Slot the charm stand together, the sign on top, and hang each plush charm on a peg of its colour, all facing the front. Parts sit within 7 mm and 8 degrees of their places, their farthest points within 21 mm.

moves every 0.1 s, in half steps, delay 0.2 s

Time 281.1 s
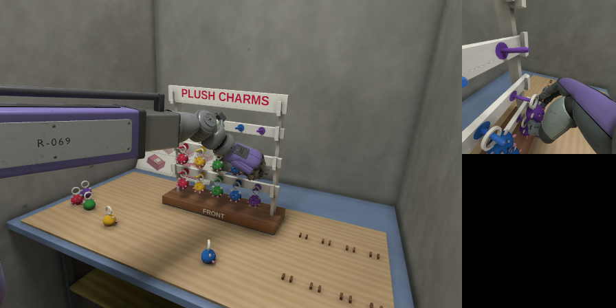C518 R518578444521580556594501465031t515524621i524570623m507569623r492529564l483531556e465537403

R513506524499490497500
R515508529498492499500
R514508526498494499500
R510508520
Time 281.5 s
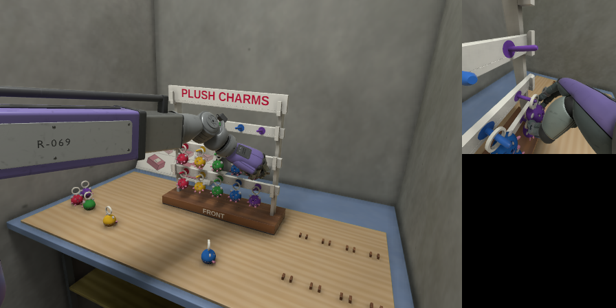C518 R520579448519580556595499469031t515524621i524570623m507569623r492529564l483531556e468539406

R506508513t501508498i499496499m500496498
R503504503t500503500i500499500m500499500r500500499
Rt500499500i500501500m500501500r500500499
R501500498r499500500
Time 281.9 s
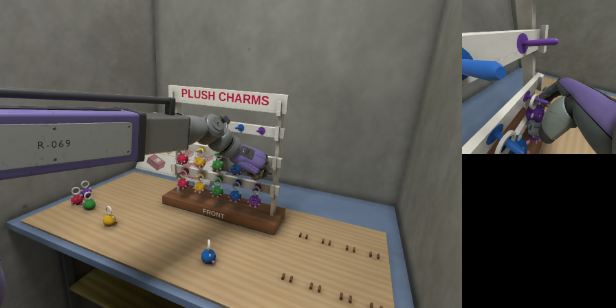C518 R522581451518581556596499471031t516523621i524570623m507569623r492529564l483531556e469540409

Rm500501500r499500500
Rr500500499
Rt500499500i500501500m500502500r501500500
Rt500498500i500502500
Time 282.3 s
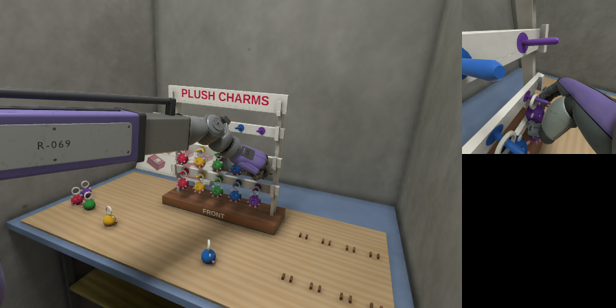C518 R522581451518581556596499471034t516522621i524571623m507571623r492529565l483531556e470540409

hold
Rm500502500r499500502l500500502
Rt500501500i500501500r499500503l499500505
Rt500501500r499502509l499500510
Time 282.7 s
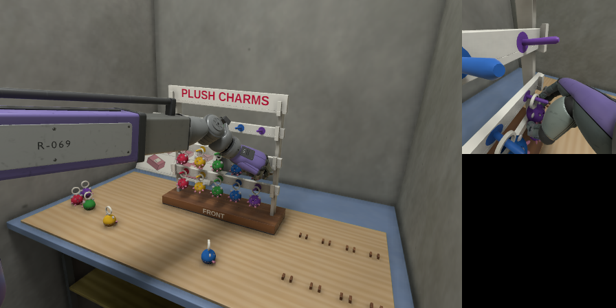C518 R522581451518581556596499471038t516520621i524573623m507573623r493529565l484531557e470540409

Rt500499500i500502500m500502500l499500506
Rr499501504l500500506
Rr499501503l500500505
Rr500501503l500501502
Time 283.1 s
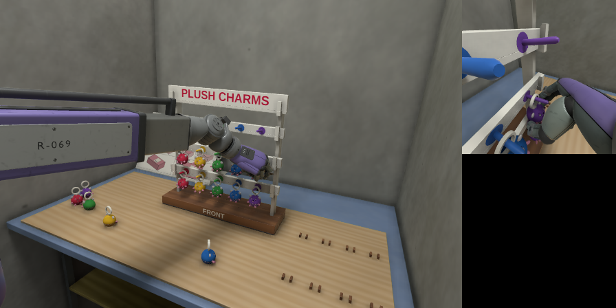C518 R522581451518581556596499471041t515520621i524575623m507576623r491530574l482531566e470540409

Rr500501503l500501502
Rr500501502l500501502
Rt500498501i499502500m500502500l500501504
Rr500500501
hold
Ri500501500
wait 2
R495498483t500499500i500501500m499501500
R486498467
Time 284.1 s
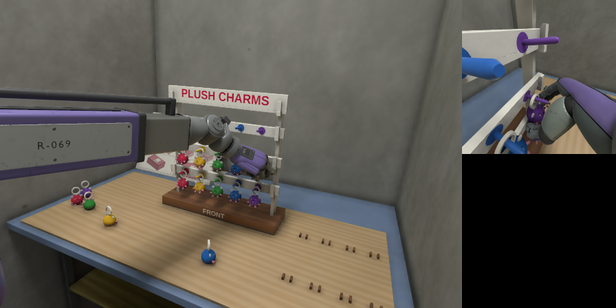C518 R522581451518581556596499471045t515518622i523577623m507578623r491532579l482532570e470540409

R466496458m500501500
R444494461497498501500
R421492485492496504500
R402492512490494505500
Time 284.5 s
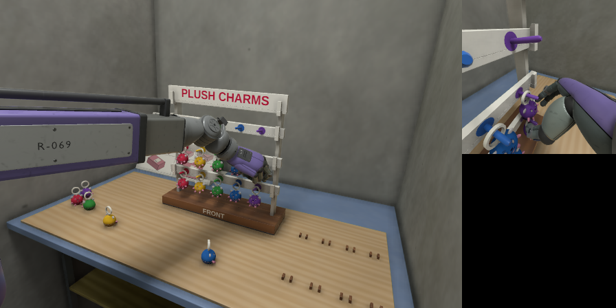C518 R517581445518581556596499471046t515517622i523578623m506579623r491532579l482532570e463540402

R396492529490494505500
R393492532490494505500
R394494530490494505500
R393494532490492505500
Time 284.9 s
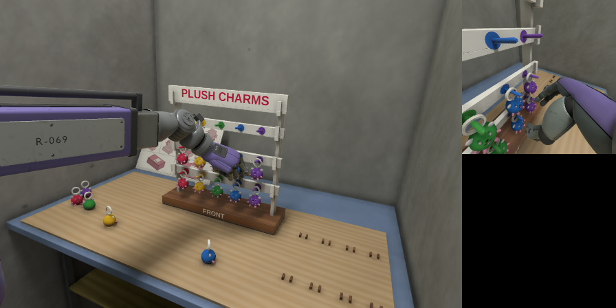C518 R497580447514585551597500474047t515517622i523578623m507579623r491532579l482532570e447536405

R394496530490492505500
R394496530490492505500
R393500528492490504500
R393502528492490504500
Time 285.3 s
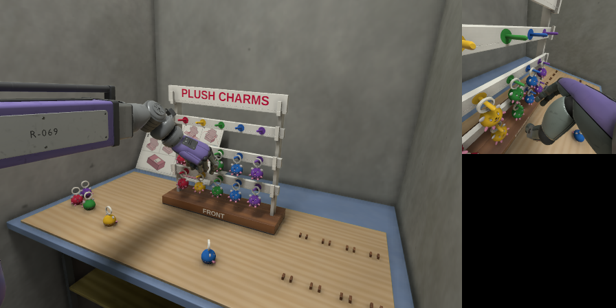C518 R477579453510588546598500478047t515517622i523578623m507579623r491532579l482532570e434534410

R394504528492490504500
R394506528492490504500
R393508526492490504500
R391510525492490504500
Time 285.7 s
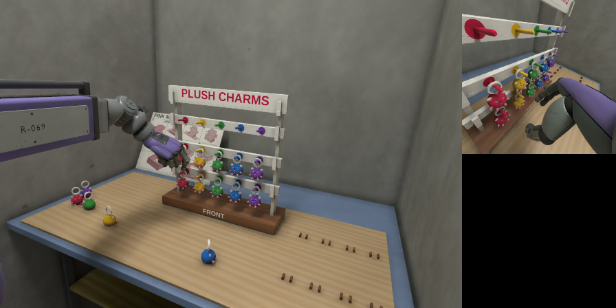C518 R454579459506591541599501484047t515517622i523578623m507579623r491532579l482532570e417533415

R391514525494488504500
R396516523496488505500
R395520522497486503500
R395524522497486503500
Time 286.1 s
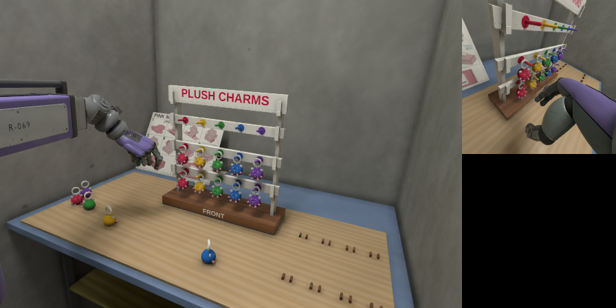C518 R431582464502593537600502491047t515517622i523578623m507579623r491532579l482532570e401534420

R396526518497486501500
R398530517499486502500
R399536515499484502500
R400540513502484501500
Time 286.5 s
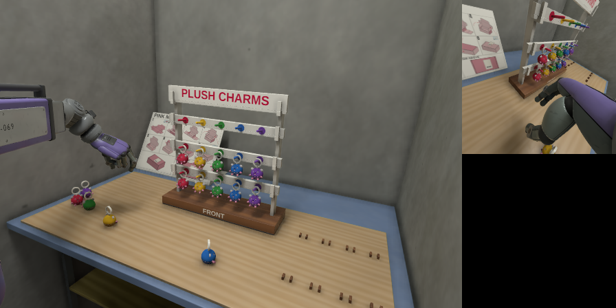C518 R406588470497594535600503501047t515517622i523578623m507579623r491532579l482532570e381539423

R401544510502482501500
R406548509504482501500
R409556506506480500500
R416560504506480500500
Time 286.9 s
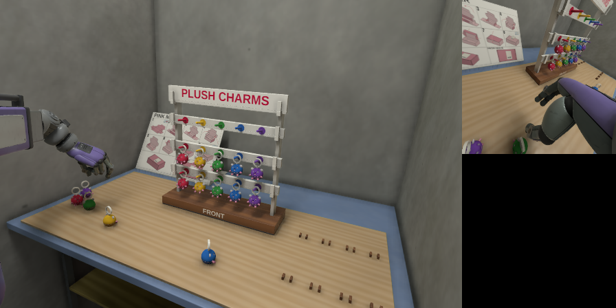C518 R385597473493593535599502513047t515517622i523578623m507579623r491532579l482532570e365548424

R430560505506484500500
R451556506506488500500
R469548508504492499500
R486536510
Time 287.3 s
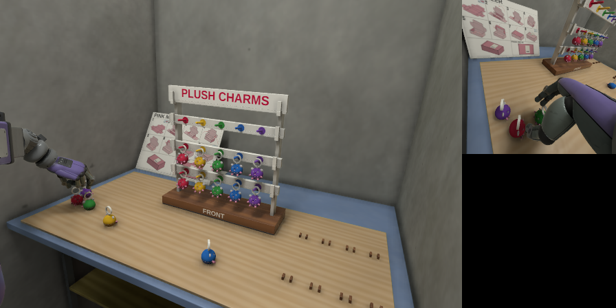C518 R368610474490592538597500525047t515517622i523578623m507579623r491532579l482532571e355560422

R497518508
R502504501
hold
hold
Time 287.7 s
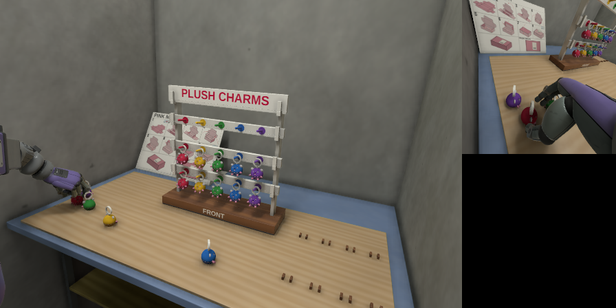C518 R365617476489591539596500528047t515517622i523578623m507579623r491532579l482532571e353564423

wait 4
R503496499
hold
hold
hold
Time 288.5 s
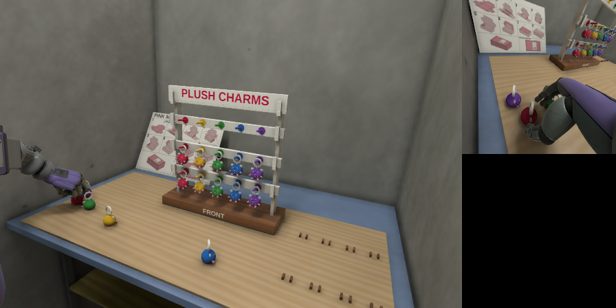C518 R365616476489591539596500528047t515517622i523578623m507579623r491532579l482532571e354564423

R501512504
R499524510t500502500i500498500m500498500
R499530515t500506500i500495500m500494500
R500528513t500509500i500492500m500491500
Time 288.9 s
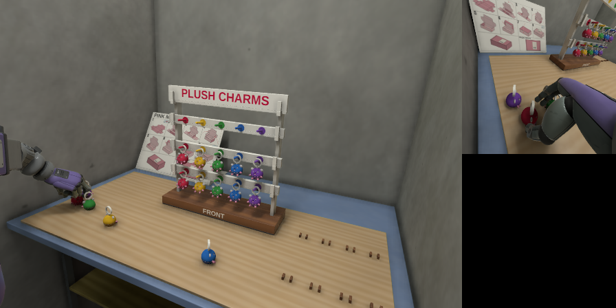C518 R365619477489591539596500528046t515517622i523578623m507578623r491532579l482532571e353566424

R500516506t500505500i500495500m500494500
R500504500t500504500i500495500
Rt500502499i500499500
Rt500507498i500498500m500496499r500499497l501500499
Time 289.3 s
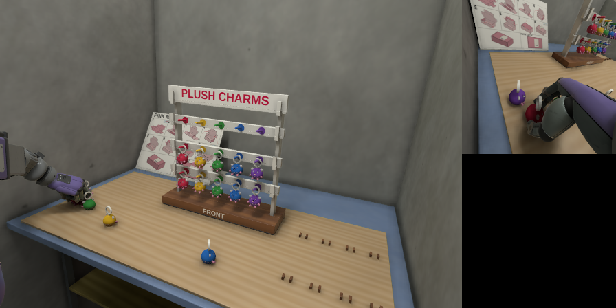C518 R365622479489591539596500528035t515522623i524572623m507572623r491532579l482532571e353570426

Rt501512496i499496499m499493498r500499496l501499496
R500502500499500502500t501512497i499494499l502499496
Rt501512497i499493499m499492498r500499496l502499496
Rr500499496l502500496
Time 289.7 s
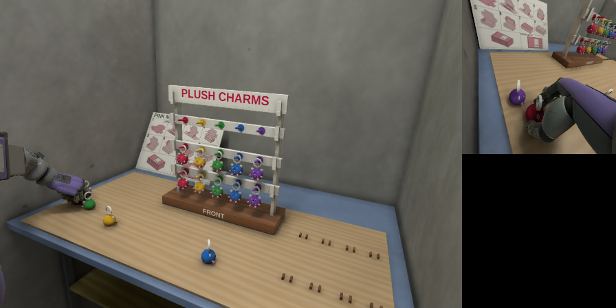C518 R365623479489591539596500528033t516524622i523572623m506572623r492531576l482532568e353570426

Rr500499496l501499496
Rr500499496l501499496
R501498498r500499496l500499496
R501486498
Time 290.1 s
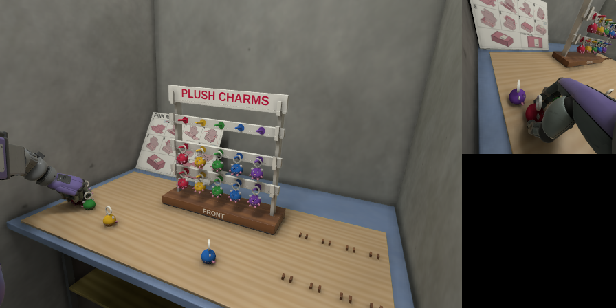C518 R365623479489591539596500528032t515524622i523571623m506571623r492530572l484530562e353570426

R503470499501500498500r500499496l500500498
R511454498500502494500t500512497r500499496l501501498
R522442497502506488500
R539442497502512488500r500500496l500501499
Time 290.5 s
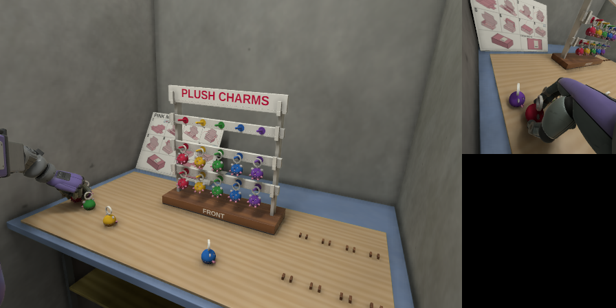C518 R365619479490591539596499528032t515524622i523571623m506571623r492529568l483530559e353567426

R554450498504516489500
R568464499505520493500
R576478501505522498500
R580492503504522501500
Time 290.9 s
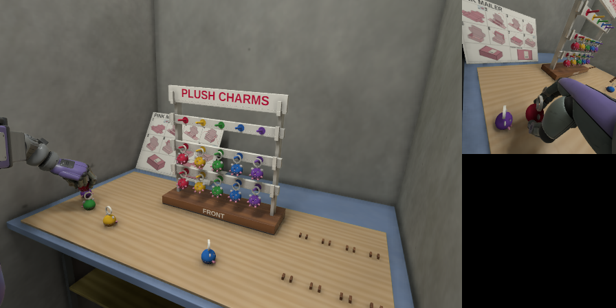C518 R377607479502591541598490517032t514524622i523571623m506571623r492528565l483531557e357559427

R584506502503522503500t502512497m501493498r500501497l501500500
R585520500502520505500
R579532498502518507500
R571544497499514510500
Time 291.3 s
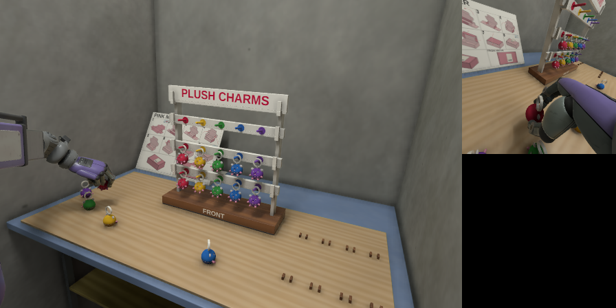C518 R394608479506590543600493501032t515524622i523571623m507571623r492529564l483531556e369560430

R558552497497510509500
R537544496497504508500
R518530496499502504500
R506522496
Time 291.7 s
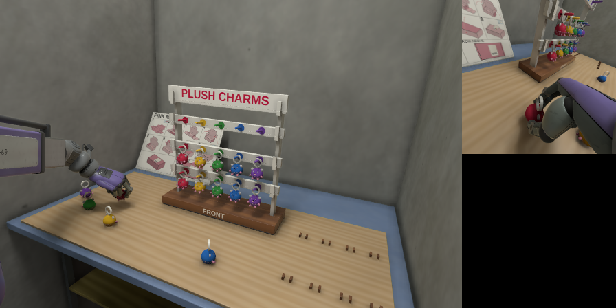C518 R406618479503591541600500494032t515524622i523571623m507571623r492529564l483531556e379566433

R501518498
hold
R501502498
hold
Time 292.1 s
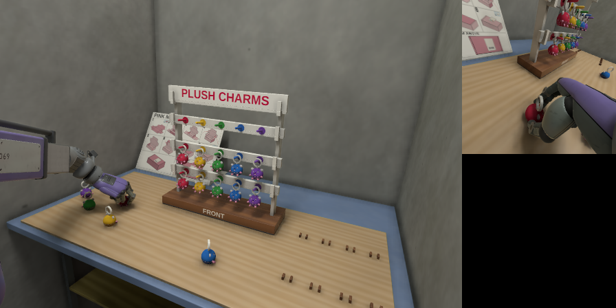C518 R407622479503591541600500493032t515524622i523571623m507571623r492529564l483531556e380569433

hold
Rt502509498i500495499m499495498r500500499
Rt501503500i500498500m500498500
Rt500499500i500501500m500501500r499500500l499500500
Rr499500500l499500500
Rt500499500i500501500m500502500r500500499l501500500
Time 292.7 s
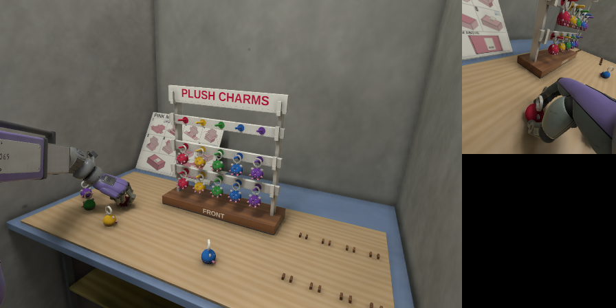C518 R407623479503591541600500493033t515523622i524571623m506571623r493529564l483531556e380570433

Ri500501500m500502500r501500500l501500500
Rt500497500i500503500m500504500
Rt500495500i500506500m500506500r500500503l500500502
Rr499500503l500500508
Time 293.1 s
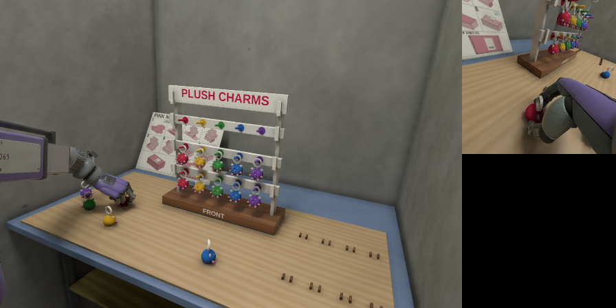C518 R407622479503591541600500493036t515521622i524573623m507573623r493529564l483531556e380570433

Rr499501509l500499509
Rl499501509
Rr499501504l500501504
R501498498500498500500t500499500i500501500m500501500r499501503l500501502
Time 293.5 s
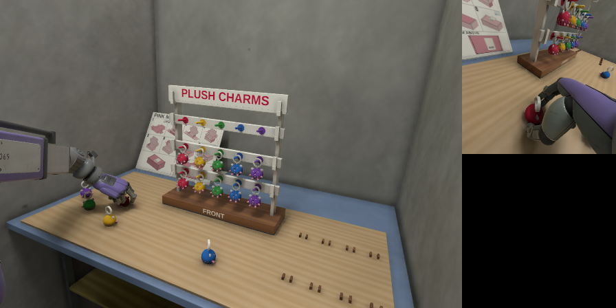C518 R407622479503591541600500493046t515517622i524578623m507578623r492529571l483530563e380570433

R500498500500496500500t500498500i500502500m500502500r500501503l500501502
R502496501500490500500r500501503
R502496501500484500500r500501503l500501502
R501496498500478500500l500501504
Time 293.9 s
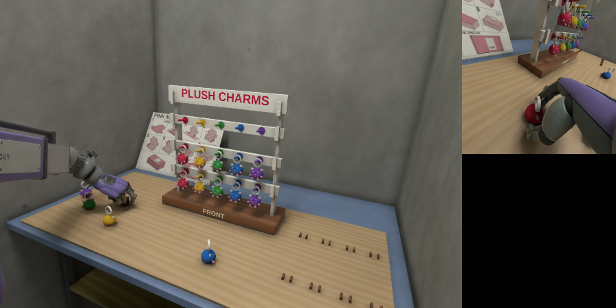C518 R407622479502591541600500495048t515516622i524579623m507579623r491530575l482531566e380570433

R501496498500480500500
R503496499500486500500
R503498499502490501500l500500501
R503498497504488501500
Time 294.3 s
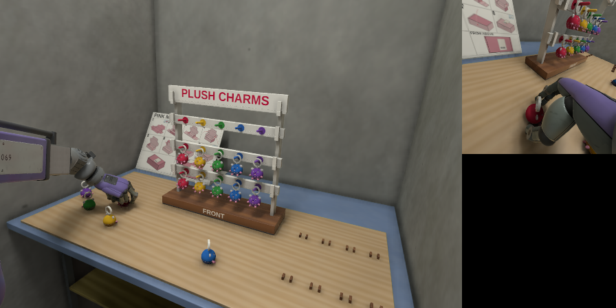C518 R406622479497591540600500509050t515515622i524580623m507580623r491531579l482533570e383569429

R504498495508484503500
R504498495509478503500
R502500494510476501500
R504500495510476501500
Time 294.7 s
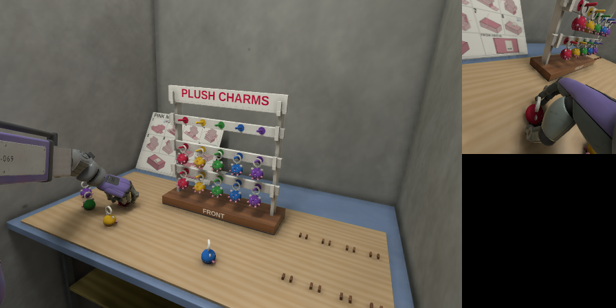C518 R407622479491590543598500520051t515515622i524580623m507580623r491532579l482532570e387569424

R504500495508480503500
R503498497506486502500
hold
hold
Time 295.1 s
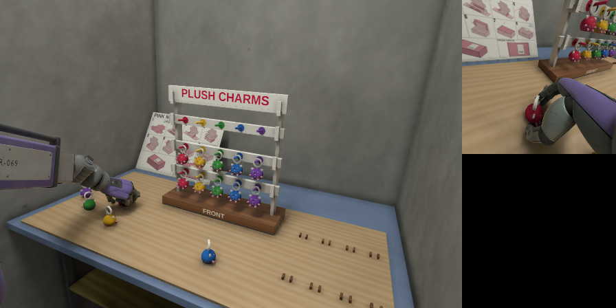C518 R407622478484587546594500534051t515515622i524580623m507580623r491532579l482532570e391570420

hold
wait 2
R500500500500496500500
R501504503500490500500t500501500i500499500m500498500
R503504503500488500500t500505500i500495500m500494500
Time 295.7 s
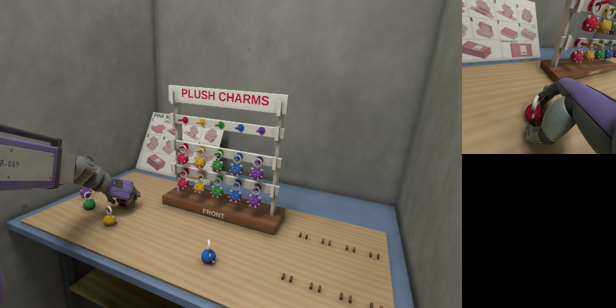C518 R407622479482587546593500537051t515515622i524580623m507580623r491532579l482532570e392571419

R503504503501490503500t500508500i500492500m500491500
Rt500511500i500489500m500489500
R500500500500498500500i500494500m500494500
R501498498t500502500i500495500m500495500
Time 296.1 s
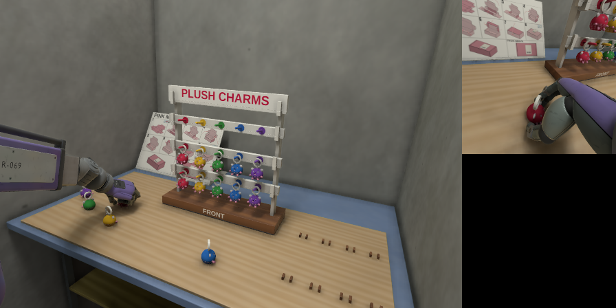C518 R407623479478586545590500543036t515522622i524573623m507572623r491532579l482532570e394572419

Rt500501499i500498500m500498499r500500499
Rt501506498i499495499m499495498r500499496l501499498
Rt501512497i499495499m499494498l501499496
Rt501512497r500499496l502499496
